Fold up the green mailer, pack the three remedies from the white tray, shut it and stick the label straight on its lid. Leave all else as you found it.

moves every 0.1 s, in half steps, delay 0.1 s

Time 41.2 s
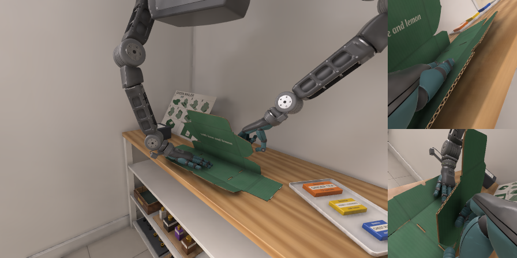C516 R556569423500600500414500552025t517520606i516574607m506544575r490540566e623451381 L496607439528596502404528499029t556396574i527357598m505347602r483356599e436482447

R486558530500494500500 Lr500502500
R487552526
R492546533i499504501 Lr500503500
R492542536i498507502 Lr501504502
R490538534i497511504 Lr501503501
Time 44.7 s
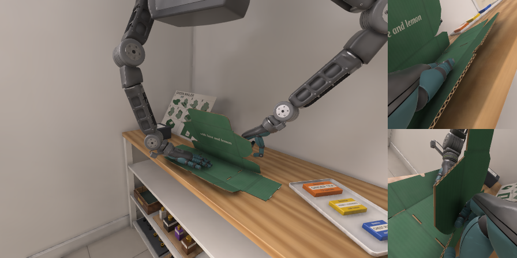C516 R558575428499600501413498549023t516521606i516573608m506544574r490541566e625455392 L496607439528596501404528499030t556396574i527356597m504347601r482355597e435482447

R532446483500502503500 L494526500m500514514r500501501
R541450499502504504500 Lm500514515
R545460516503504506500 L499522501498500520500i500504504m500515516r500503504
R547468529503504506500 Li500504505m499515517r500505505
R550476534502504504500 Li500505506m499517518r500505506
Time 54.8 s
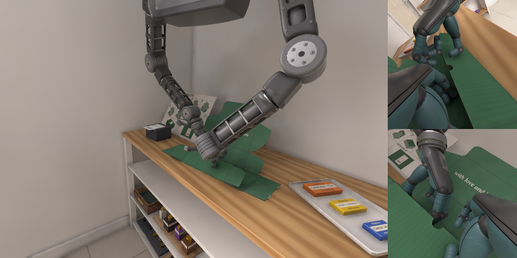C516 R527587438517590540536457583019t516524604i517572608m506544574r490541566e568487379 L512593457500600499427501569053t514488624i523418625m506422625r490459561e447485522

Rt499496505
Rt499495505
Rt499495505
R504502498t499495506
R491486483499500499500t500494506
R474480469493500502500
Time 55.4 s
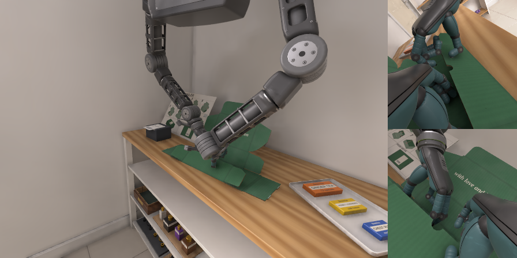C516 R527586438517590540536457583021t516523605i517572608m506544574r490541566e568487378 L512593458500600499428501569053t514488624i523418625m506422625r490459563e447485522

R461480457488500505500e497490479
R455484454486500506500
R458486454485500508500
R469474456486496506500t500501499
R485454460486490504500t501504497
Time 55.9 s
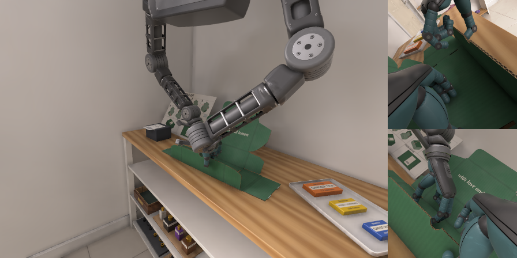C516 R518582428513594531538466586027t516517610i517572608m506544574r490541566e567484373 L512593458500600499428501569053t515488624i523418626m506422625r490459563e447485523

R505450456489480501500t501504496 Lt500496500
R520462448489472501500
R532476443489466501500t500501499e578462482
R532482443489462501500
R532484443490462499500
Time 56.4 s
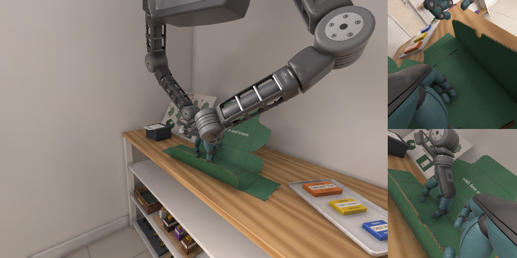C516 R519572416507597522522477595022t517521606i517572608m506544574r490541566e581476365 L512593458500600499428501569053t515488624i523418626m506421625r490459563e447485522

R534484442490462499500
R534484442489464501500
R534484444487462499500
R532482443487462499500
R532482443490462499500
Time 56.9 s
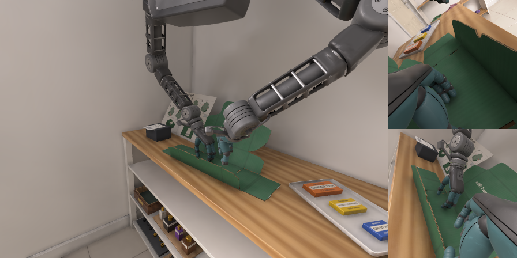C516 R527568402502599514490487599022t517521607i517572608m506544574r490541566e597464362 L512593458500600499428501569053t515488624i523418626m506421625r490459563e447485522

R532482443490464499500
R532484443489464501500
R532484443489464501500
R532484443489464501500
R523488456490472499500
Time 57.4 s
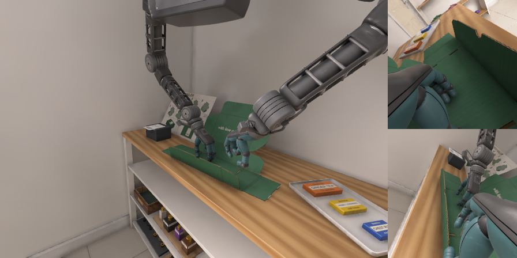C516 R535564387500600504459496591022t517521607i517572608m506544574r490541566e609451362 L512593458500600499428501569053t515488624i523418626m506421625r490459563e447485522

R513494477
hold
R500500500500500500500
hold
hold
R499500501501500501500
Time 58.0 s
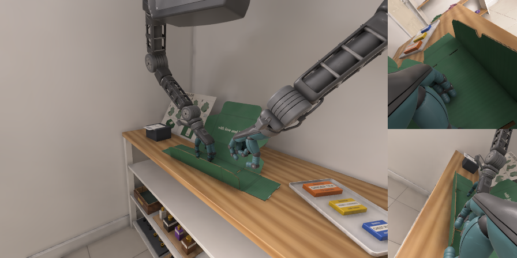C516 R538562381500600500448500585022t517521607i517572608m506544574r490541566e612446362 L512593458500600499428501569053t515488624i523418626m506422625r490459563e447485522

R496500504
R490500508503500503500
R486498512503500503500e491504492
R482498514503500506500e485500484
R480498517503502506500e481500480
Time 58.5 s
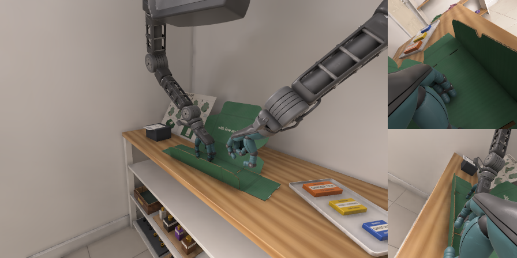C516 R536562384498600502448498585022t517521607i517572608m506544574r490541566e612447361 L512593458500600499428501569053t515488624i523418626m506422625r490459563e447485522

R481498518504502504500e478500480
R482498517504502504500e476498476
R488498511e474492472
R492500509503500503500e473490470
Re472488472
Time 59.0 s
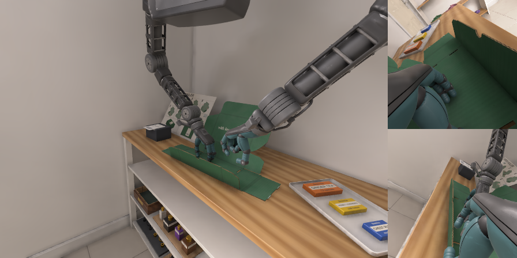C516 R532562387495600504449494586022t517521607i517572608m506544574r490541566e606447355 L512593458500600499428501569053t515488624i523418626m506421625r490459563e447485523

R504500498500500500500e474482472
R510500492497502497500e476480473
R514502488498502496500e477480474
R516502485497500494500e479478476
R520502481497498494500e482478478
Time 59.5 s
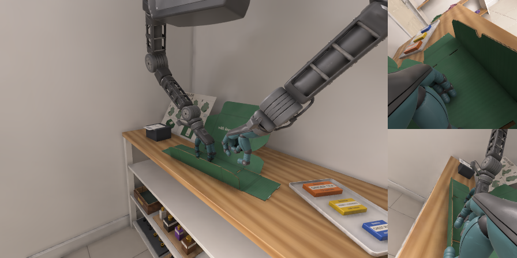C516 R534562386496600504449494586022t517521607i517572608m506544574r490541566e600442349 L512593458500600499428501569053t515488624i523418626m506421625r490459563e447485522

R522500479496498496500e483480482
R519502479496498496500e486482485
R515502484496500496500e491484489
R509502490497500497500e493492493
R505500494
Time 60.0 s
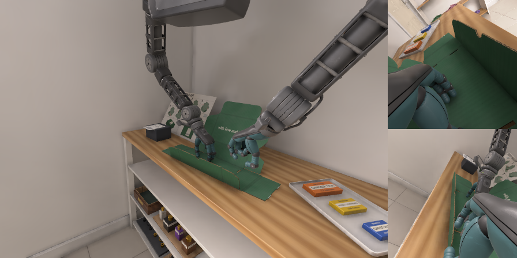C516 R538562382499600500448499585022t517521607i517572608m506544574r490541566e596438344 L512593458500600499428501569053t515488624i523418626m506421625r490459563e447485523

hold
hold
R499528480e499522507
R501556460500504500500e494544513
R502576450e484558515
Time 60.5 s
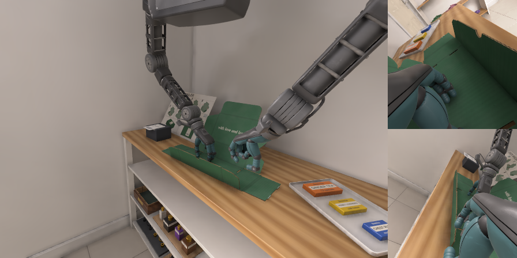C516 R538565379500600500448500585022t517521607i517572608m506544574r490541566e596438344 L512593458500600499428501569053t515488624i523418626m506422625r490459563e447485522

R501574448500506500500e475556513
R500574449e470558513
R500568452499504499500e468554514
R501546469
hold
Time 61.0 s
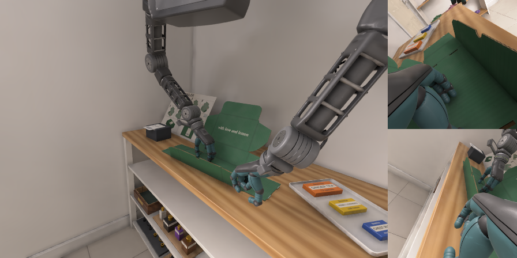C516 R539583367500600500452500588022t517521607i517572608m506544574r490541566e590453348 L512593458500600499428501569053t515488624i523418626m506421625r490459563e447485523

hold
hold
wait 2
R500500497
R500500497500502500500
hold
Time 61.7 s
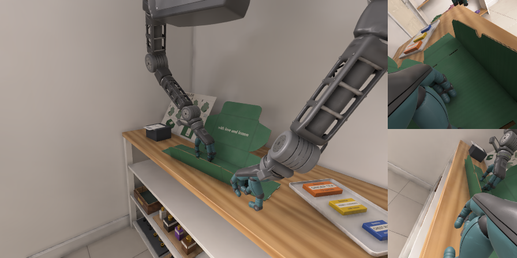C516 R539584366500600500452500588022t517521607i517572608m506544574r490541566e589454349 L512593458500600499428501569053t515488624i523418626m506421625r490459563e447485522

hold
Ri500501500
Rt513507503i499509504m500500505r500499501
Rt536525501i500529509m499508530r500499516
Rt547544490i505553501m497551550r497525548
Rt536557475i508553489m498595529r493577546
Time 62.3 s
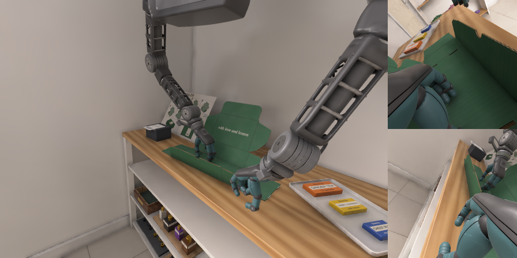C516 R539584366500600500453500588020t533529610i516585614m506544585r490539570e588454349 L512593458500600499428501569053t515488624i523418626m506421625r490459563e447485522

Rt507558466i508538481m499593497r493597515
Rt489541475i506514490r496573486
Rt488520487i504507493r499531483
Rt492507496m501508492r500510491
R501504501499498499500t495502500r500506494
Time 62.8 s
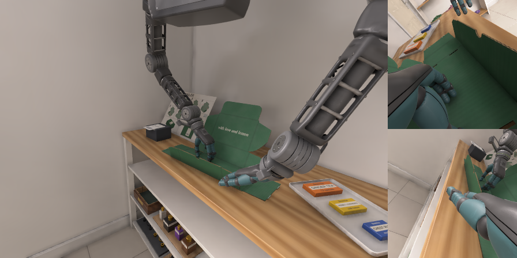C516 R539584366500600500453500588028t560602574i526641600m504648607r483639604e588454349 L512593458500600499428501569053t515488624i523418626m506421625r490459563e447485522

R502530518493490496500
R505556539485482492500
R518552549487484491500r500501499
R532528539491488495500r500499500
R541506529496492499500r500499500
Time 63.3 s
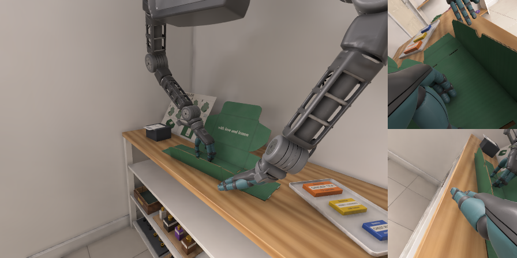C516 R540592372505600493445508583029t555604574i527643597m505653602r483646597e586459351 L512593458500600499428501569053t515488624i523418626m506421625r490459563e447485522

R544496529499490499500
R540492530500488500500
R539490535500486500500r499500501
R535490539500488500500
R529488542500488500500r498501499
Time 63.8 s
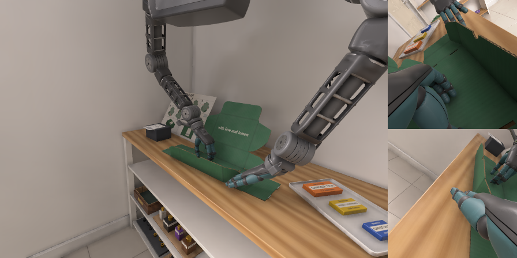C516 R550592380507599492437511577029t555604574i527643597m505653602r484644598e594458354 L512593458500600499428501569053t515488624i523418626m506421625r490459563e447485522

R526488545501486501500
R522488547501486501500r497501498
R521490546500486500500r497502498
R515490549500486500500r497502498
R513492552500482500500
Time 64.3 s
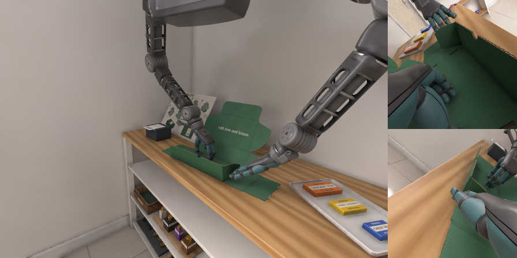C516 R557589391508599493428511569029t555604574i527643597m505653602r483644598e602457359 L512593458500600499428501569053t515488624i523418625m506421625r490459563e447485522

R507494552500482500500r499500499
R500498551501482501500m498501499r501500500
R494502548500480503500m498502498r502500500
R488506549500480500500r501500500
R483508549500482500500m499502498
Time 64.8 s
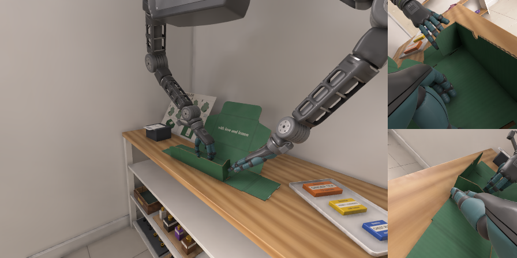C516 R558588403509599494418510557029t555604574i527643597m505652603r482644600e610459370 L512593458500600499428501569053t515488624i523418625m506422625r490459563e447485522

R474510541500482500500r500499500
R477514541500482500500m500501498
R470516530499488501500r500499500
R470518521499492501500m500499500r500505494
R478512510
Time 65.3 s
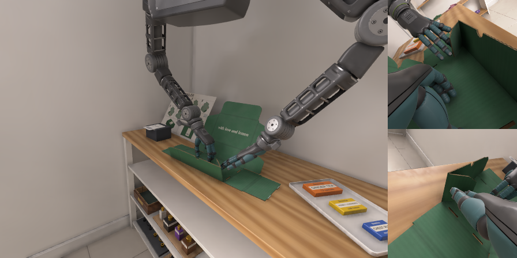C516 R553591414509599496411510544030t555604574i527643597m504654601r483639604e611466380 L512593458500600499428501569053t515488624i523418626m506421625r490459563e447485522

hold
Rm501500501
hold
hold
R524496476501510499500
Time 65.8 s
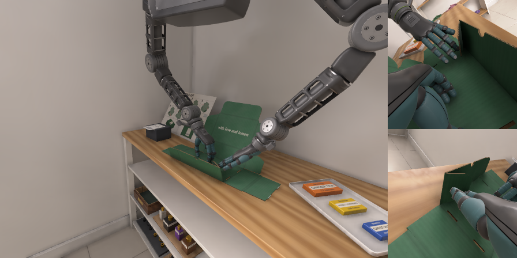C516 R550593416509599495410510542030t555604574i527643597m504654602r483642601e609468381 L512593458500600499428501569053t515488624i523418626m506421625r490459563e447485522

R546492452501520499500
R553492426499528499500
R537496423500530500500 Lt500495500i500502500r500500499
R521500414500530500500
R521502417500528500500
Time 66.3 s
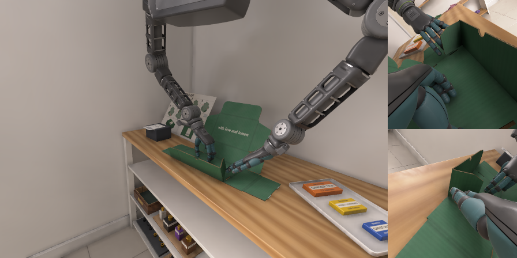C516 R558591404508599494418510557029t555604574i527643597m505653602r483642601e609462372 L512593458500600499428501569053t515488624i523418625m506421625r490459563e447485522

R551498438
R590496466 Lt500496500
R615494501500496497500
R610496524499494499500
R600500553500492500500
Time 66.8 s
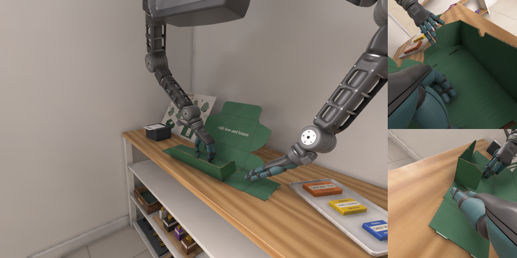C516 R574591391508599493426510566029t555604574i527643597m505653602r483642601e614455371 L512593458500600499428501569053t515488624i523418625m506422625r490459562e447485522

R593504570499492501500
R588504582500494500500
R582504585500494500500e534496582
R561508582499494499500
R533512586499494499500
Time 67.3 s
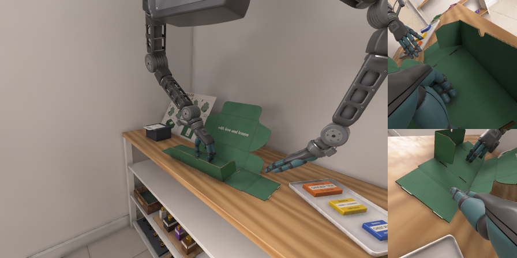C516 R597591408508599494422510562029t555604574i527643597m505653602r483642601e625453388 L512593458500600499428501569053t515488624i523418625m506422625r490459562e447485522

R491518576500494500500
R462520563500494500500
R451512531
R456502501500498500500
R465490474
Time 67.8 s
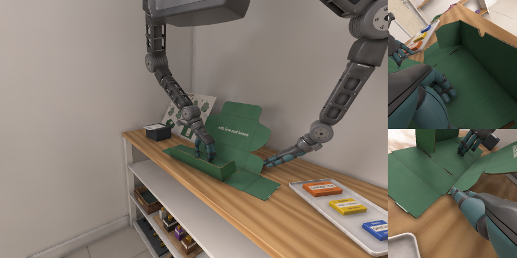C516 R595594425508599494419510558029t555604574i527643597m505653602r483642601e625457401 L512593458500600499428501569053t515488624i523418625m506421625r490459562e447485522

R464486465
R463482464
R457480467
R455480470
R453480471
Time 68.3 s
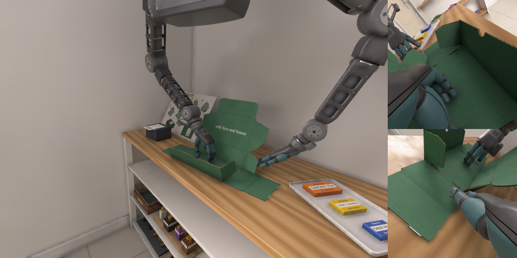C516 R586591418509599494419511558029t555604574i525643598m505653602r483642601e624456392 L512593458500600499428501569053t515488624i523418625m506422625r490459562e447485522

R452482476500502500500
R451486480i502501498
R447490490500502500500i501501499
R448496499500502500500m501502498
R448502510501504501500m501502497
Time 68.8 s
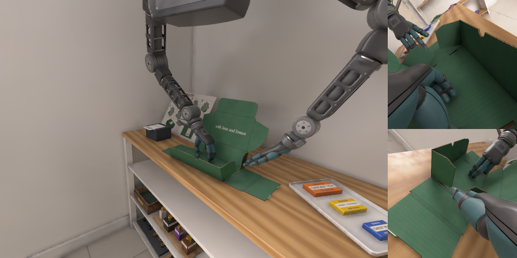C516 R574587413509599494420511559029t555604574i527644596m504652604r483642601e620456382 L512593458500600499428501569053t515488624i523418625m506422625r490459562e447485522

R448508515501506501500
R453512525i499499501
R461516532500504500500m500502498
R475520540500504500500m500501500
R485520535m500499501r499504495
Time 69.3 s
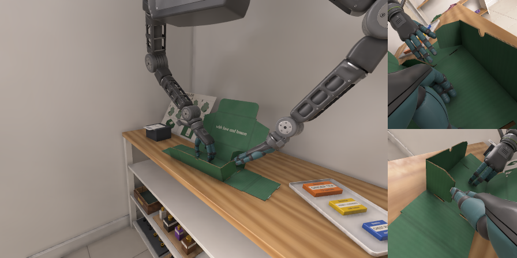C516 R562589417508599494422510562030t555604574i527643597m505654601r483642602e614462378 L512593458500600499428501569053t515488624i523418625m506422625r490459562e447485522

R496514526r499504494
Rr498504494
Rr498503494
Rr498503494
Rr499503494
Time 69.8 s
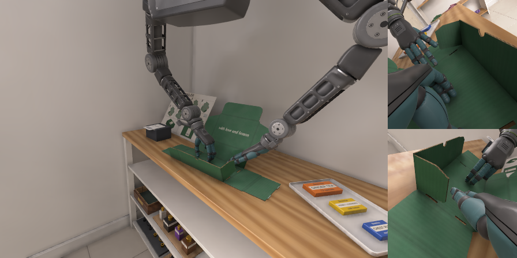C516 R560592422508599494423510563029t555604574i526643597m505653602r483643600e612466382 L512593458500600499428501569053t515488624i523418625m506422625r490459562e447485522

Rr499503494
Rr499503493
Rr499503492
hold
Rr500502496
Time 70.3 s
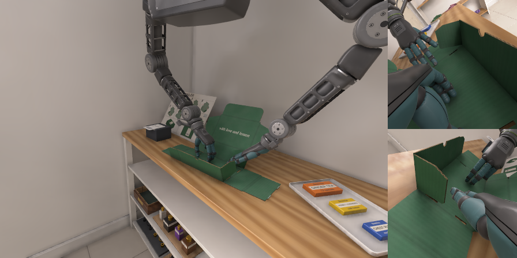C516 R560592422508599494423510563029t555604574i526643597m505653602r482646595e612466382 L512593458500600499428501569053t515488624i523418625m506422625r490459562e447485522

Rr500502499
Rr500501500
R505498486r500500502
R514494461500498500500r500499502
R531492445500496500500r500498503
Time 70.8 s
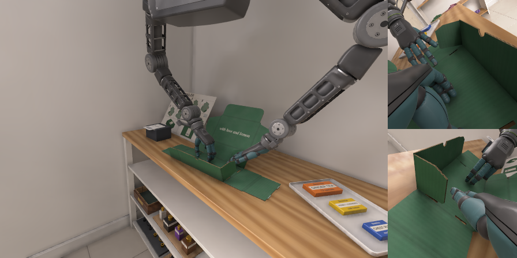C516 R560592422508599494423510563029t555604574i526643597m505653602r482648591e612465381 L512593458500600499428501569053t515488624i523418625m506421625r490459562e447485522

R547492451500494500500
R562494467500494500500r500498503
R568498478500494500500r500498504
R551502465501498501500
R514504437505506507500r500499501
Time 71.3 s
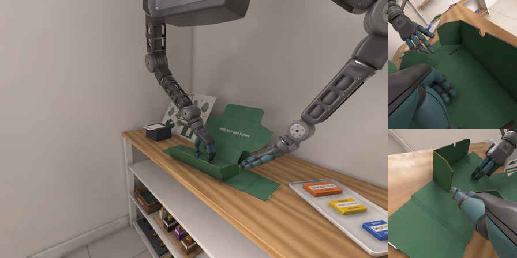C516 R572590412508599494420510559029t555604574i526643597m505653602r482646596e618458381 L512593458500600499428501569053t515488624i523418625m506421625r490459562e447485522

R482506409506512511500
R475506402509514511500e468504449
R479506425509510508500e476504467
R489504461e486504485
hold
